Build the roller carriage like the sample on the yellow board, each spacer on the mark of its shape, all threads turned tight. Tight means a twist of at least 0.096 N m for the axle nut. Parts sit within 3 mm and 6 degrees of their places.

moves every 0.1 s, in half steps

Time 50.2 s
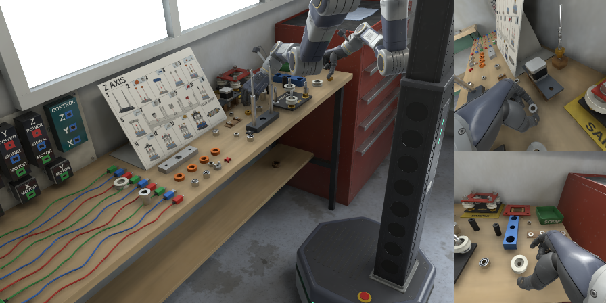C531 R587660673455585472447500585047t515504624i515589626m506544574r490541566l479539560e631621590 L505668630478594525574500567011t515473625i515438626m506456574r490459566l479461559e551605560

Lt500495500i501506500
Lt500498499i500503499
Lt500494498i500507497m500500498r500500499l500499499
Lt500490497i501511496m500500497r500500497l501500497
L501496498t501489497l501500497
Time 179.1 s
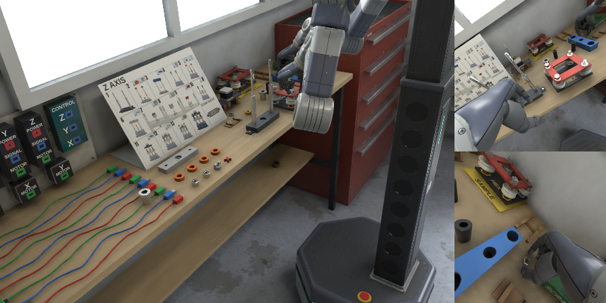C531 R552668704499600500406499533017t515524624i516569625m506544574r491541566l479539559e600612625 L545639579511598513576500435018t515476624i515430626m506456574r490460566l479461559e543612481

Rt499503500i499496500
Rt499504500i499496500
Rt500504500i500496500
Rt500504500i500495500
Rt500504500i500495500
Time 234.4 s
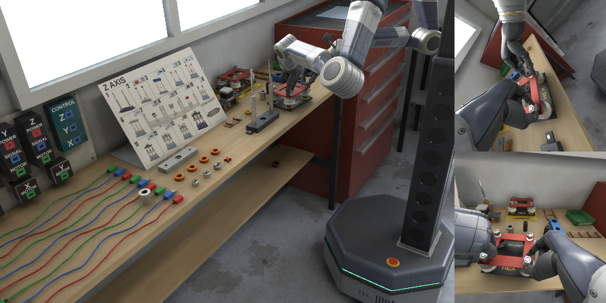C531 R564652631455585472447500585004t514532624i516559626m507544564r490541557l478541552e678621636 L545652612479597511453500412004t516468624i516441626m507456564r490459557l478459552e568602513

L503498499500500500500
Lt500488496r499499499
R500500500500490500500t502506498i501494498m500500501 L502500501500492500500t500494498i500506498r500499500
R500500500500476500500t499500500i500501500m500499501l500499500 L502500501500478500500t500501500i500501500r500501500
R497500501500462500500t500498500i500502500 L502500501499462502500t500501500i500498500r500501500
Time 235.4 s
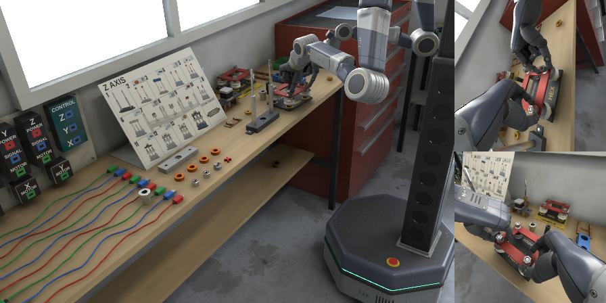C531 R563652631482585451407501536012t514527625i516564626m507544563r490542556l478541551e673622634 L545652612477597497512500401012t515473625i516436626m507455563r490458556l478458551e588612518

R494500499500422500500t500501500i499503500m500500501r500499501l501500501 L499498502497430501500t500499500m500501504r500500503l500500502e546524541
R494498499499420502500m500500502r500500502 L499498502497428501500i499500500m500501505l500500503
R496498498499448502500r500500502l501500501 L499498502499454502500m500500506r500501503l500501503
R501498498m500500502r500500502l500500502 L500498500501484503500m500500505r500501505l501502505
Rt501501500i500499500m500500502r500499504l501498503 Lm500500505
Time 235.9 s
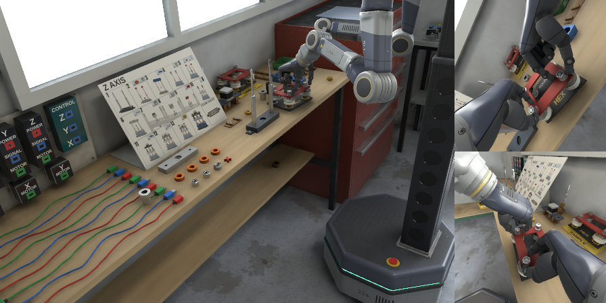C531 R562652631508585447401500485012t514528625i515567626m507544565r490541558l478541553e655621638 L544652613480597487556500417012t515472625i515435625m507456569r490459560l478460555e596617526

Rm500498504r500499505l501498505 L502498496500500500500r500500504l501501504
Rm500498505 Lr500500502
Ri500499499r500500504l500500503 Lm499500502r500500502l500500502
Rt500505500i500493500m500502505r500500503l500500503 Lt499495500i500504500r500500502
L501500498t499494500i500505500
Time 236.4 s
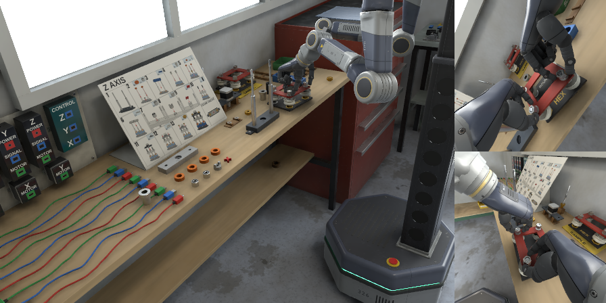C531 R563652631508585448401500485009t515529625i515564626m507542571r490540565l478539558e655621638 L544652613480597487556500417010t515471625i515436626m506456574r490460565l478461559e596617526

Rt500505500 Lt499496500i500505500
R501498498t500500499i501492499 Lt500500499i500506500
Rt501505499i501494498 L501500498500502500500i500504500
R503500499500508500500t502509497i502490496m500500498r500500498l500501498 L501500498500510500500t501492498i501504498
R505500498500522500500t502515496i502488495m500500497r500500497l501500497 L502500496500522500500t501487497i502507497m500500497r500500498l501500498
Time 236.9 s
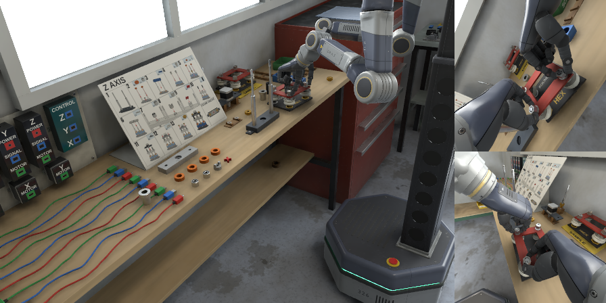C531 R562652631507585447401500488005t515531625i516559626m507544574r490540566l478539559e656621638 L544652613480597487553500415006t515470624i516441626m506456574r490460566l478461559e596616525

R508500497500550500500l501501497 L504500496500548500500t501484496i502510496r500500497
R510500498500576500500t502513496m500500497r500500497l501501497 L504500496500570500500m500500497l501500497e460478460
R511500496500578500500m500500497r500500497 L504500497500570500500t500487496i501512496m500500497r500500497
R509500496500568500500m500500497l500500498 L502500496500562500500t500488497m500500497r500500497l501500498
R507500495499562502500i502487496m500500497r500500497l500500498 L502498496500558500500i502512496m500500497l500500498e436468472
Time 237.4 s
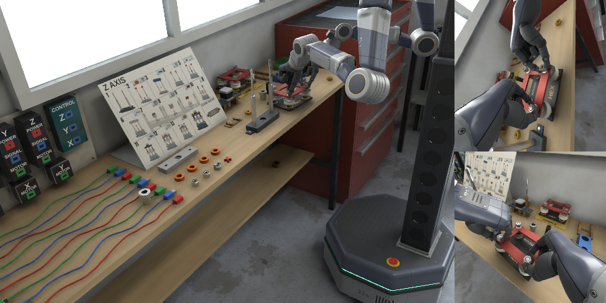C531 R563652631477585453411501546004t514533624i516559626m507544569r490540561l479540555e676621634 L544652612476597499500499400004t516467624i516440626m506456570r490460562l479461556e585611517

R505500494499562502500 L502498496500558500500m500500497r500500497l500500498
R505498494500560500500m500500497r500501497l500501498 L501500498500556500500
R505498494500558500500 L501500498503554499500m500500497r500499497l500499498
R503498495502540501500t503511497m500500497r500501498l500501498 L501498498503536499500
R501498498502516501500 L503498499500514500500m500500497r500499498l500499498
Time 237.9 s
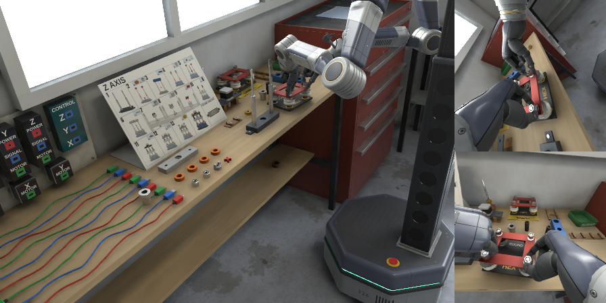C531 R564652631456585471446500584004t513533624i516559626m507544565r490541557l478541552e678621636 L544652612479597511454500411004t516467625i516440626m506456566r490459558l479460553e569603513

hold
Rt504512497m500501499r500501499
Lm500499498r499499499l500499499
hold
R501498498
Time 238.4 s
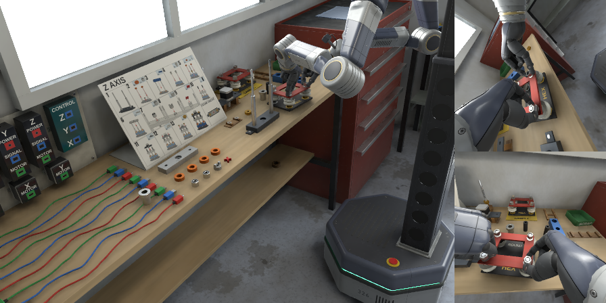C531 R564652631455585472447500585005t514532624i516559626m507545563r490542556l478541551e678621636 L544652612479597511453500412005t516467625i516440626m506455563r490458556l478459551e568602514

L504498500
hold
hold
R500498500500484500500t502507498i501492498 L504498500500484500500t500493498i501508498
R500500500500468500500t500501500i500499500 L504498502500468500500t500499500i500501500
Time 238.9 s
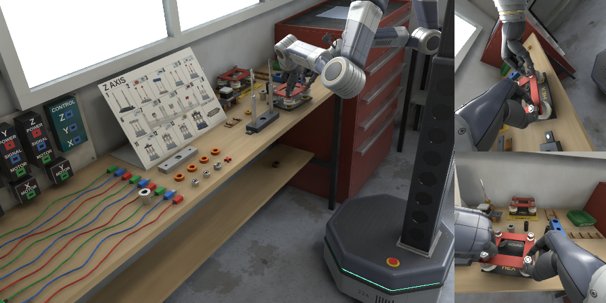C531 R563652631457585470443500582005t514532624i516559626m507545563r490542556l478541551e678621636 L545652612478597510458500409005t515467625i516440626m506455562r490458556l478458551e570603513

R499500502500454500500t500499500i500501500 L505498503500456500500t501501500i500499500
R496500503500442500500t500497500i500502500 L504498502500448500500t501502500i500497500
R496500504500438500500t500496500i500503499 L501498503500444500500t501503500i499496500
R498500504500436500500t500497500 L501498503500442500500
R496500503500434500500t500498500i500503500 L503500504499440502500t501502500i500498500
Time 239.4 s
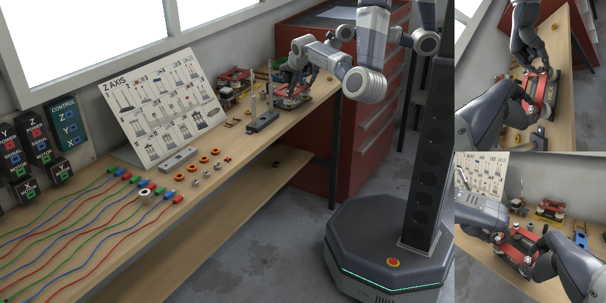C531 R563652631479585452409501542011t514528624i515563625m507545563r490542556l478541551e675621634 L545652612477597499505500400011t515472625i515436626m506455562r490458556l478458551e586611517

R495498502499428502500i499502500 L501500503499434502500m500500502r500501502l500501501
R494498499499418502500t500501500i499502500 L499498502500426500500t500500499m500503504r501503503l500501503e540526545
R495498497499436502500i499502500m500500501 L497498501500442500500m500501507r500501506l500501503
R498498499502472501500i500502500m500499503r500499502l500499501 L499498502499474502500m500501504r500500504
R504498497502494501500t501501500i500501500r500499504l501497503 L501498498t500499500i499500500m500500507r500500503l501502503
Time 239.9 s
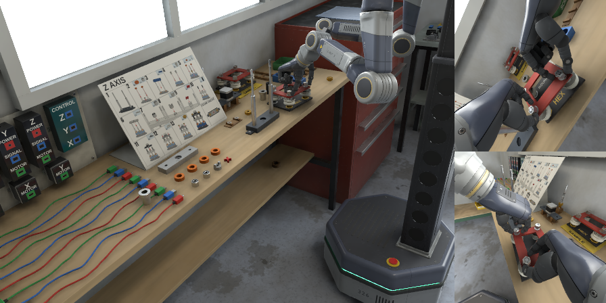C531 R562652631507585447401500487012t514528624i515566625m507545564r490542557l478541551e656622638 L544652613480597487554500416011t515472624i516435626m506456568r490460561l478460554e596617525

Ri500499500m500497505l501498505 Lm500500505r500500502l501502503
R504498497500500500500i500499500m499498505r500499506l500500504 Lm500500505r500499503l501501503
Rl500500503 Lr500500502
Rr500499505 Lr500500502l500500502
Rm500500502r500500502l501500502 L500502500
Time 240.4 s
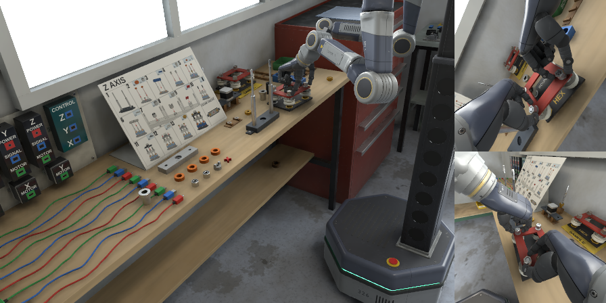C531 R563652631507585448401500487010t515529624i515566626m506542570r490540564l478539557e656622638 L545651613480597487554500416010t515471624i515435626m506457574r490460565l479461558e596617526

Rm500500502r500500502 Lr500500501l500500502
Rm500500502l500500502
Rm500500502
Rm500501502l500500501
Rt500505500i500494500m500502502 Lt500495500i501507500
R502500501500498500500 L501498498
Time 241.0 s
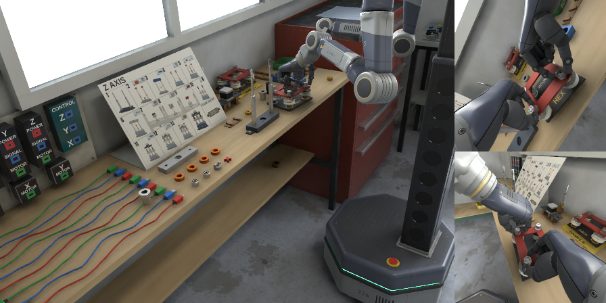C531 R563652631507585448401500487007t515530625i515563626m506543574r490540566l479539559e656622638 L544652613480597487554500416007t515470625i515438626m506457574r490460566l478461560e596617525

R501500498500496500500t501505500i501494500m500501501 Lt500498500i501507500
Rt500499500i501494500
R501498498500502500500t501505499i501496499 L500500500500502500500t500494499i501507498l500500499
R503498499500510500500t501510497i501492497m500500498r500500498l500500498 L501500498500510500500t500489497i501510496m500500497r500500497l501500498
R505500498500526500500t502515496i502489496m500500497r500500497l501500497 L502500496500524500500t501486496i502512495l501499497
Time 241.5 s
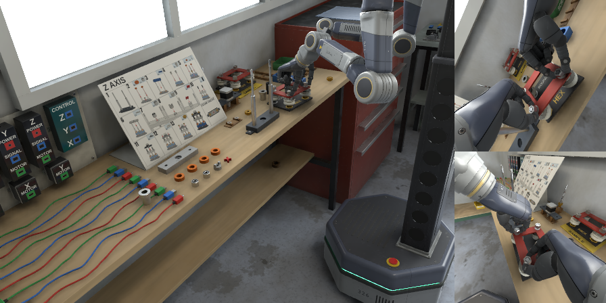C531 R563652631505585447400501491005t515531625i516559626m506544573r490540565l478539558e657622637 L544652612479597488549500413005t515469625i516442626m506457572r490460564l479461558e596617525

R507500499500554500500m500500497 L504500496500550500500m500500497r500500497e477484470
R509500500500576500500m500500497r500500497l501501497 L504500496500568500500m500500497r500500497l501500497
R510500498500574500500t502513496m500500497r500500497 L503500495500568500500m500500497r500500497l500500498e448474465
R508500497502566501500i501489496m500500497l500500498 L502500496500562500500m500500497r500500497l500500498
R506500496500562500500m500500497r500500497l500500498 L502500496500558500500t500489497i502513496m500500497r500500497l500500498
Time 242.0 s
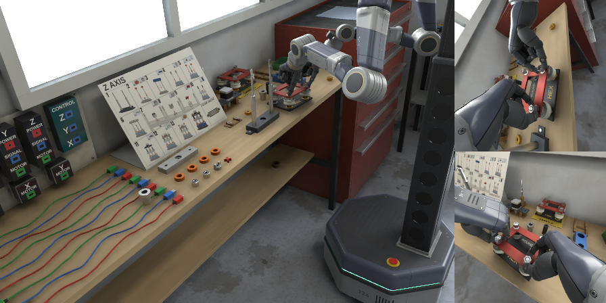C531 R563652631473585455415501552004t515533624i516560626m506544568r491540561l479540554e676621634 L544652612476597501492499400004t516468624i516441626m506456568r490460560l479460555e585611516

R507500495499562502500 L502500496500556500500
R505500494500562500500t502512497m500500497r500500497l500501498 L502500496500554500500m500500497r500499497l500499498
R504498496500558500500 L502500496501552498500
R503498499499538502500 L501498498501532498500m500500497l500499498
Rt503511497m500500497r499501499l500501499 L501498498500510500500
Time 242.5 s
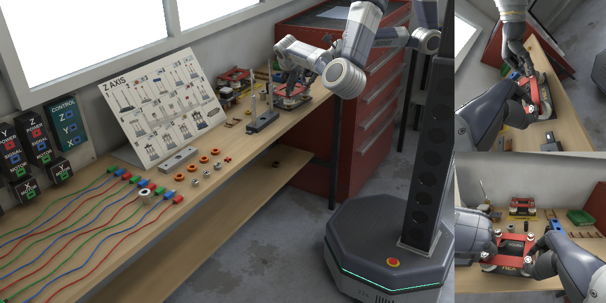C531 R563652631455585472447500585004t514533625i516560626m507544565r491540558l479541552e678621636 L544652612479597511453500412004t516468624i516441626m507456564r490459557l478459552e570604514

Lm500499498r499499499l500499499
hold
Rm500501499r500501499
Lr500498499
R500498500 L503498499
Rr500502499l500500499
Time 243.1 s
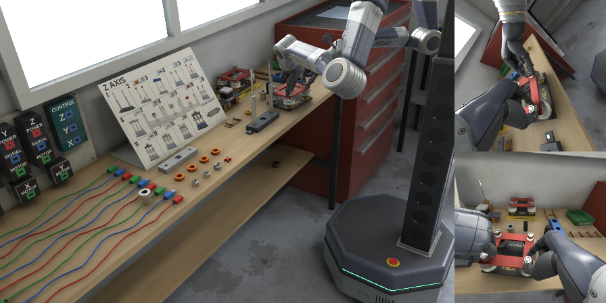C531 R563652631455585472447500585004t514533625i516560626m507545562r490542556l478542551e678621636 L544652612479597511453500412005t516468624i516441626m507455563r490457555l478458551e570604514

hold
hold
R500498500500484500500t502506498i501494498 L503498499500486500500t500494498i501507498
R499500502500468500500t501500500i500499500r500499500l500500501 L502498501500468500500t501500500i500501500
R499500502500454500500t500499500i500502500 L504498502500454500500t500502500i500498500
R499500502500444500500t500498500i500503500 L504498502499446502500t501503500i500497500
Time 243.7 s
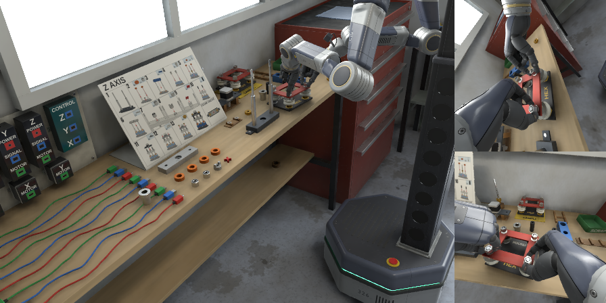C531 R563652631463585462430501571007t515531625i515561626m507545562r490542556l478542551e679620635 L545652612477597506473500404007t515469625i516439626m507455563r490457555l478458551e576607514

R498500504500440500500t499496500i499503500 L501500503499442502500t500503500i499496500
R496500504502436501500i499503500 L501500503500438500500t500503500
R495500502502434501500 L501498503500436500500t500501500i499497500e557526529
R496500500500428500500i500502500 L501498503500430500500i500497500m500500501r500501501l500500501
R495500497500418500500i500502500 L500500504500422500500i500498499m500501504r500502504l500501503
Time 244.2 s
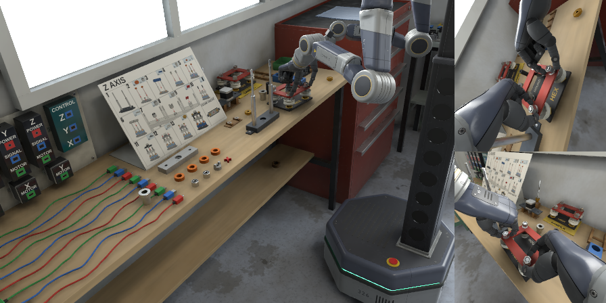C531 R563652631492585448401501517012t514527625i515564626m507545562r490542556l478542551e667622635 L545652612478597492533500406012t516472625i515435626m507455563r490457556l478458551e593615521

R495498497499432502500 L496498503499436502500t500499500i500500499
R498498499499468502500i500502500 L497498501499468502500
Rt501501500i500500499m500499505r500499502l501499503 Li500501500m500500506r500501505l501502503
Ri500499500m500499506r500498506l500499503 Ll501502503
R504498497r500499505l501498505 L504498497r500501504
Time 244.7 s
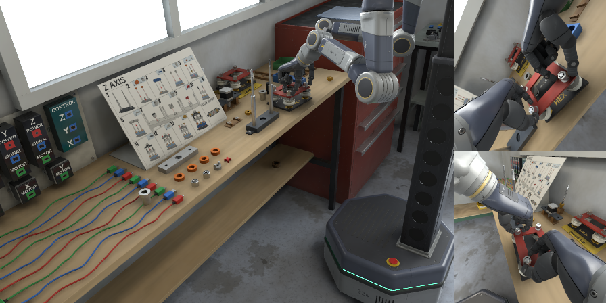C531 R563652631507585447401500486012t515528625i515565625m507544566r490541558l478541554e656621638 L544652613481597486560500420011t516471625i515434625m507457570r490460562l478461556e597617527

Rm500498505l500500503 Lm500500502r500500502l501500502
Rt500505500i500496500m499500507r500500505l501499505 Lt499496500i500504500m500500503r500500503l500500503
Rt500506500i500494500 L501500498500498500500t499495500i500505500
R501498498t500506500 L500498496500496500500t499495500i500505500
Rt500501500i501494500m500500501 Lt500500499i501505500
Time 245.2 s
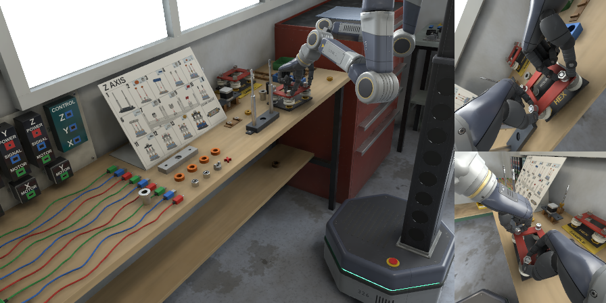C531 R563652631507585447401500487006t515531625i515561626m506544574r490540565l479539560e656621638 L544651612481597486561500420006t515468625i515438626m507457574r490460566l478462559e597617527

Rt500504499i500497499 Lt500497499i500502499
R501500498500508500500t501508498i501494498m500500499l500500499 L500500500500508500500t500493498i501506498m500500499r500500499l501499499
R505500498500524500500t502513496i502490496m500500497r500500497l500500497 L503500499500524500500t501488497i502510496m500500497r500500497l501499497e488492483
R508500497500550500500t502515495i502489496l501500497 L504500496500550500500t501487496i502510496
R510502498501574498500m500500497r500500497 L504500496500574500500m500500497r500500497l501500497e464478455
